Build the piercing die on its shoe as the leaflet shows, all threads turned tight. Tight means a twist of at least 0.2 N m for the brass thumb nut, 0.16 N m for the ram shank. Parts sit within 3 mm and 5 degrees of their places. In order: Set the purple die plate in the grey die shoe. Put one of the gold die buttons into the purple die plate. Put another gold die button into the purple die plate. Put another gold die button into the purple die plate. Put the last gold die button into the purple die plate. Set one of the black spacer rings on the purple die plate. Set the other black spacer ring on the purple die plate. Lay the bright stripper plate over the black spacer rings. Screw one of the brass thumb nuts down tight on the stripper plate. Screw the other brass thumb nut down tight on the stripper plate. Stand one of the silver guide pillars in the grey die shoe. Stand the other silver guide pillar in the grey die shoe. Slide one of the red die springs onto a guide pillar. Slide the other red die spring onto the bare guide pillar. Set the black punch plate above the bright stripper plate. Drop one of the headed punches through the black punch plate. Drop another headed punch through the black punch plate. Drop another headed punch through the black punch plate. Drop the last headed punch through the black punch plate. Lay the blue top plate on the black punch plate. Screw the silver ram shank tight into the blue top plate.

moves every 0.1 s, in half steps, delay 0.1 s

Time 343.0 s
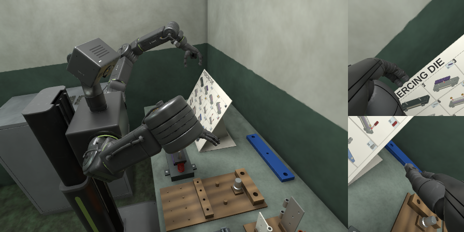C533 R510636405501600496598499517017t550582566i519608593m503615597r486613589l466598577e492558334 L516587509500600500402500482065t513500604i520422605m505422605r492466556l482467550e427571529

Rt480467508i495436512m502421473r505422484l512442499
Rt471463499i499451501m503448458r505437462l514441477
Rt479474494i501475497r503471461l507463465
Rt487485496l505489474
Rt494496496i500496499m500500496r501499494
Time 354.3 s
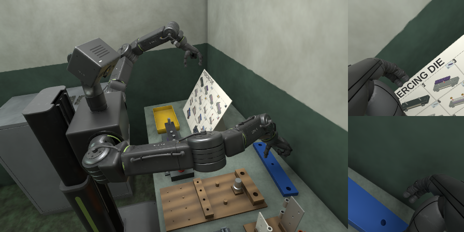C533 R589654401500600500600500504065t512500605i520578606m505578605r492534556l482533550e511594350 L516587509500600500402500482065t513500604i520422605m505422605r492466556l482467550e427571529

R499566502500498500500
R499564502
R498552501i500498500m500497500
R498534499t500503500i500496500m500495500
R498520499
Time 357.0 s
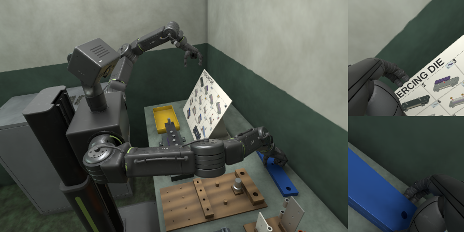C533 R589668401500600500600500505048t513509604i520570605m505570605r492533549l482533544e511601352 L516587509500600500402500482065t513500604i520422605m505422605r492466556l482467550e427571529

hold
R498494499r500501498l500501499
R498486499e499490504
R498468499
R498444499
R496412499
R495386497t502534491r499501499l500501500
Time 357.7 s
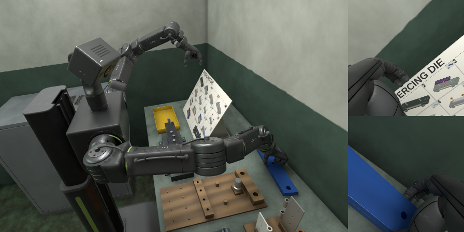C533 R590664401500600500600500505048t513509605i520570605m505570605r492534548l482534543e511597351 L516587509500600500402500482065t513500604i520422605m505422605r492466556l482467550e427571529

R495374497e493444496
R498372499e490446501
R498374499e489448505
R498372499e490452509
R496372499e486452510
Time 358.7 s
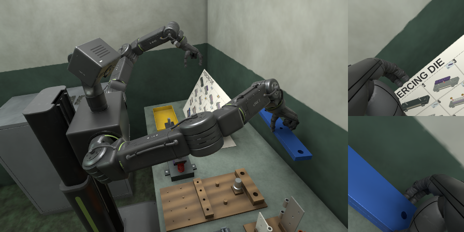C533 R589618401500600500600500505048t513509605i520569605m505569605r491535547l482535543e506578351 L516587509500600500402500482065t513500604i520422605m505422605r492466556l482467550e427571529

R437394511e472448489
R416406517499496498500e466440476
R394426521500494500500e455434465
R374446525500492500500e447430459
R362472526501492502500e443432460
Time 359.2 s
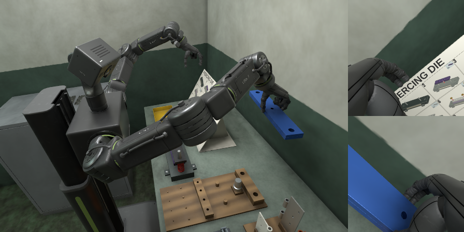C533 R573596405501600500600499507048t513509605i520570605m505570605r491535547l482535543e498562346 L516587509500600500402500482065t513500604i520422605m505422605r492466556l482467550e427571529

R356492528501492502500e446442461
R356510528501492502500e453454467
R356518528501492502500t501534491r500501500e459464472
R357522530501492502500e465470481
R359528529501492502500e470474488
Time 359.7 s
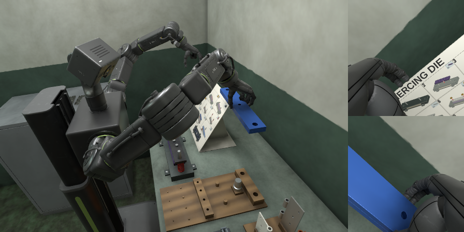C533 R544596412501600500599499513048t512509605i520569605m505570605r491536547l482535543e487552338 L516587509500600500402500482065t513500604i520422605m505422605r492466556l482467550e427571529

R362540528501492502500e474478497
R376556524e483484507
R398574520499494502500e496492516
R423590515e508500523
R450602508e522510527
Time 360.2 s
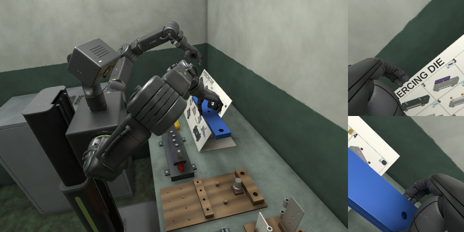C533 R519607417501600500598499518048t512509604i520569605m505570605r491536547l482535543e484549339 L516587509500600500402500482065t513500604i520422605m505422605r492466556l482467550e427571529

R469602502e529518529
R485584500e531524522
R491560498e531528514
R495532497
hold
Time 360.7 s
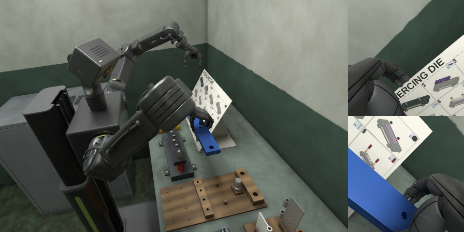C533 R515626418500600500598500518048t511509604i520569605m505570605r491536547l482535543e490553343 L516587509500600500402500482065t513500604i520422605m505422605r492466556l482467550e427571529

hold
Rt504534491m500482495
hold
hold
B494504500
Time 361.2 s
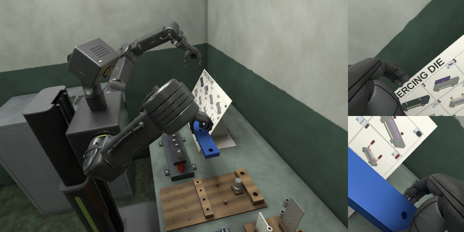C533 R514627418500600500598500518048t512509605i520569605m505570605r491536547l482535543e490553343 L516587509500600500402500482065t513500604i520422605m505422605r492466556l482467550e427571529

B483511500
R494492500 B469520500
B458526500
B453529501
B455528501
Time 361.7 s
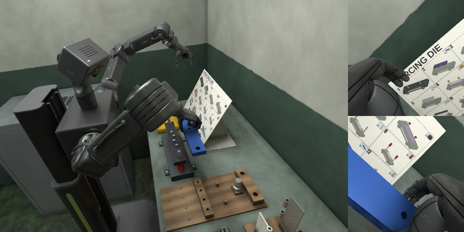C533 R496627425500600500598500519048t513509605i520569605m505570605r491536547l482535543e473553350 L498586516500600500402500482065t513500604i520422605m505422605r492466556l482467550e409571536

R504496499 B462524501
B474517500
B488508500
hold
hold
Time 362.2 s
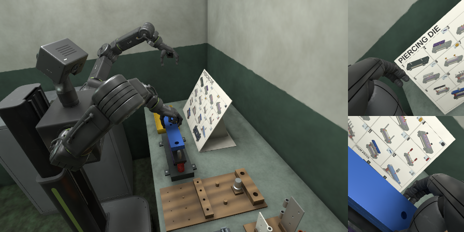C533 R484627431500600500598500519048t513509605i520569605m505570605r491536547l482535543e460554355 L485587522500600500402500482065t513500604i520422605m505422605r492466556l482467550e397571541

hold
hold
hold
hold
hold
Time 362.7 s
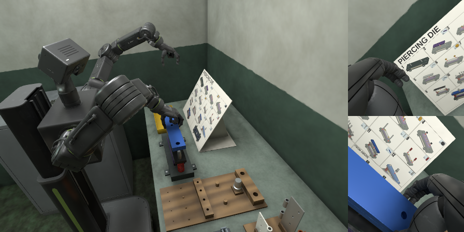C533 R484627431500600500598500519048t513509605i520569605m505570605r491536547l482535543e461553356 L486587522500600500402500482065t513500604i520422605m505422605r492466556l482467550e397571541

hold
R502500493
R502508491
R502514491
R500514494
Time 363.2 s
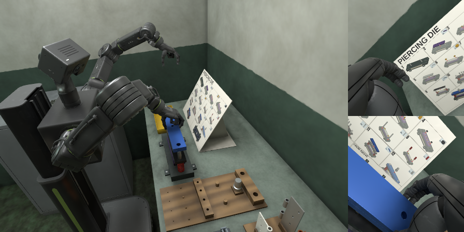C533 R485629430500600500598500519048t513509605i520569605m505570605r491536547l482535543e461554355 L486587522500600500402500482065t513500604i520422605m505422605r492466556l482467550e397571541

R501510498
hold
hold
hold
R497494497
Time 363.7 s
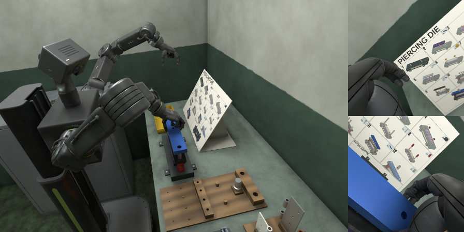C533 R485631430500600500598500519048t513509605i520569605m505570605r491536547l482535543e462555356 L486587522500600500402500482065t513500604i520422605m505422605r492466556l482467550e397571541

hold
hold
R496498499498502499500
R496502501496502499500
R496504501
R498504501
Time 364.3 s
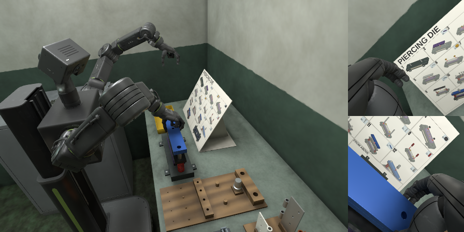C533 R485632430500600498598500518048t513509605i520569605m505570605r491536547l482535543e462555357 L486587521500600500402500482065t513500604i520422605m505422605r492466556l482467550e397571541

R498504499498500499500
R498506499
hold
hold
hold
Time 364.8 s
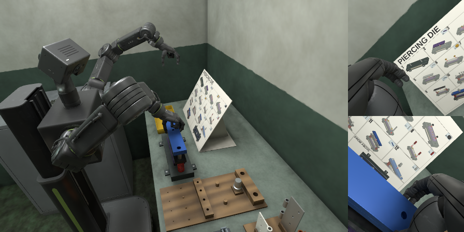C533 R485634430501600497598500518048t513509605i520569605m505570605r491536547l482535543e463556359 L486587522500600500402500482065t513500604i520422605m505422605r492466556l482467550e397571541

hold
R497508497
R497522497
R498534499
R498536499e516518514
R498532499e513514515
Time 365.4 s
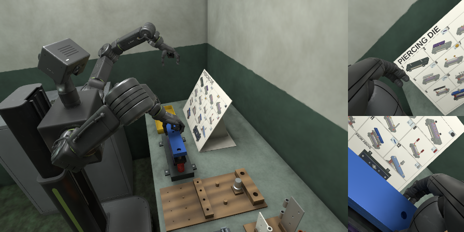C533 R485638430501600497598500518048t513509605i520569605m505570605r491536547l482535543e465558361 L486587522500600500402500482065t513500604i520422605m505422605r492466556l482467550e397571541

R497528497t502526495i498487498m500487497e510510512
Rt501509500i499495500m500495500
Rt500499500i500501500m500501500
Rt500499500i501501500
Rt500499500i500502500m500502500
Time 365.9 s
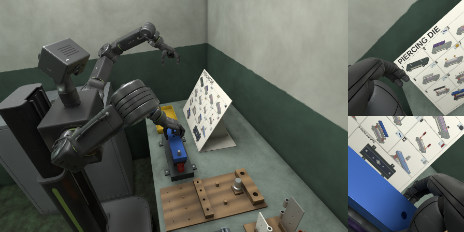C533 R485642430501600497598500518051t513507605i520571605m505571606r491536547l482535543e466559362 L486587522500600500402500482065t513500604i520422605m505422605r492466556l482467550e397571541

Rt500498500i500502500m500502500
Rt500494499i500506500m500505500r500499501l500500501
Rt500491500i500509500m500509500r500499504l500499503
R499496498t500494500i500506500m500506500r500499503
R498486499t500498500i500501500m500502500r500499506l501499504
R498478499i500499500l500500503
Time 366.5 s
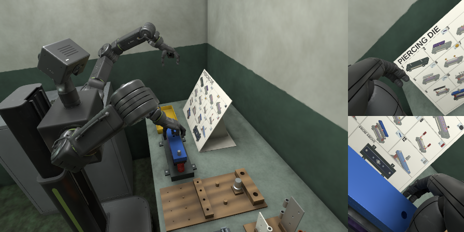C533 R485642430501600497598500518069t513498605i520580605m506579606r491535551l481534546e466559362 L486587522500600500402500482065t513500604i520422605m505422605r492466556l482467550e397571541

R498478499t500501500r500499504
Rr500500502l500500501
hold
Rl501500501
hold
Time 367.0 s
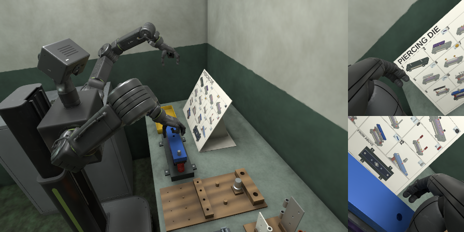C533 R485639430501600497598500518067t513499604i520579605m506579606r491534555l482534549e465558361 L486587522500600500402500482065t513500604i520422605m505422605r492466556l482467550e397571541

Rl500500501
R500488494t500506500i500495500m500495500l500499501
R506466490t500511500i500489500m500489500
R517456479502492499500t500512500i500489500m500489500
R534462464502476501500t500503500i500498500m500496500
R548480449502462501500t500509500i500496500m500496499r500500499l501500499e488522406
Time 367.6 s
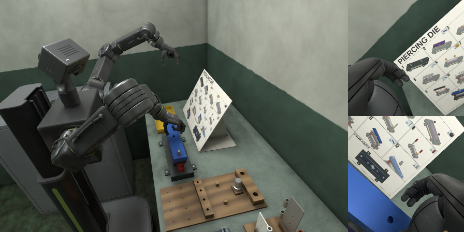C533 R487634428501600497598500522046t513510605i520569606m505568606r491534555l482533550e463557355 L486587522500600500402500482065t513500604i520422605m505422605r492466556l482467550e397571541

R561498437500454500500t500501500i500498500r501500500l501500500
R568506431500452500500t500504500i500495500m500496500r500500501e493556394
R571510428502450499500t500507499i500496499m500495499r500500499e495574391
R571512426502450499500t501520496i499490499m500490498r500500498l500500498e493578400
R571512426502450499500t500503500i500498500m500498500r500500499l499500500e492580413
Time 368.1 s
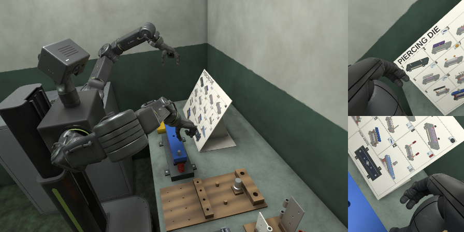C533 R501635415500600498584501554029t513520604i520562605m505561604r492534555l483533550e462568333 L486587521500600500402500482065t513500604i520422605m505422605r492466556l482467550e397571541

R571512426500450500500t500494501i500502501m500503501r500500501l500500501e493578429
R571512428500450500500l500500501
R571512428501450498500i500502500
R571512428501450498500
R571512428501450498500
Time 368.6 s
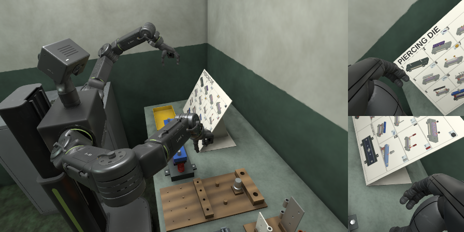C533 R516637400500600499561501580037t513515605i520564605m506564605r492534556l482533550e460583321 L486587521500600500402500482065t513500604i520422605m505422605r492466556l482467550e397571541

R571512428500450500500
R571512428500450500500
R571512428500450500500
R570512431501450498500
R570512431501450498500
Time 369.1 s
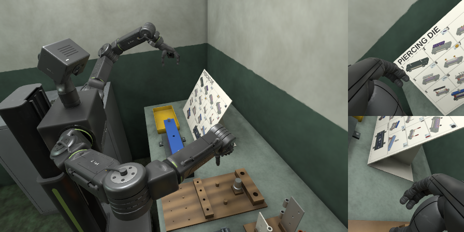C533 R532640385499600500529500596037t513514605i520564605m506564605r492534556l482533550e465593323 L486587521500600500402500482065t513500604i520422605m505422605r492466556l482467550e397571541

R565512434501452498500e549522565
R557510443500458500500e548516576
R544506457499468498500e543510571
R527502472499478498500
R514500484
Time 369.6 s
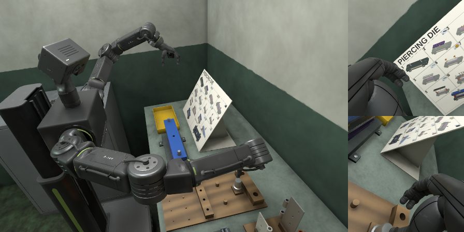C533 R543642374500600501502499600037t513514605i520564605m506564605r492534556l482533550e473597335 L486587521500600500402500482065t513500604i520422605m505422605r492466556l482467550e397571541

hold
hold
hold
hold
R499516498498500501500
R499534498498498501500
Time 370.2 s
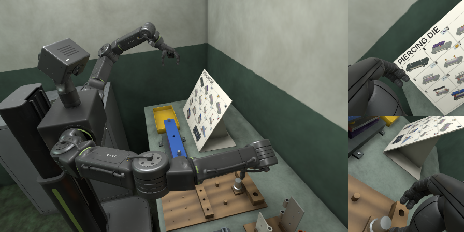C533 R544643373500600501500499600037t513514605i520564605m506564605r492534556l482533550e474597337 L486587521500600500402500482065t513500604i520422605m505422605r492466556l482467550e397571541

R498554501
R498560501498498499500
R498558501
R498548499t500505500i500497500m500497500
R496534501t500507500i500495500m500495500
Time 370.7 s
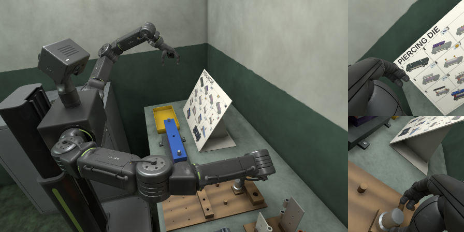C533 R544654373500600499499501600036t513515605i520563605m505564605r492534556l482533550e475603338 L486587521500600500402500482065t513500604i520422605m505422605r492466556l482467550e397571541

R496520499i500495500m500495500
Rt500505500i500495500m500495500
R498502499t500505500i500495500m500495500
Rt500505500i500495500m500495500
Rt500505500i500499500m500495500
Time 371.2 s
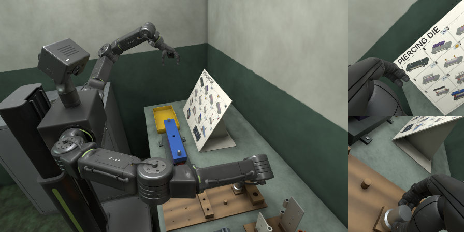C533 R544657373500600499499501600021t513523605i520557606m505556605r492534556l482533550e475604338 L486587521500600500402500482065t513500604i520422605m505422605r492466556l482467550e397571541

Rt500504498i500497499m500498499
Rt501511496i499494498m500496498r500500498l500500498
Rt501516495i499491498m499494497l501500498
Rt501512497i499494499m499495498r500500497
Rt501513496i499493498m500495498l501500498
Rm500494498r500500498
